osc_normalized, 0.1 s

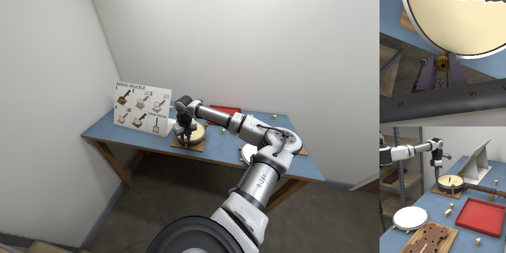R 717 73 87, 0 0 -100, 50 -87 0, 22. Base. Camera 254 7 598, 75 7 -66, 9 -100 0

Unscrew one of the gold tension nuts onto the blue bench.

[0.000, -0.004, 0.000, 0.013, -0.001, 0.008, 0.32, 0.000, 0.000, 0.000]
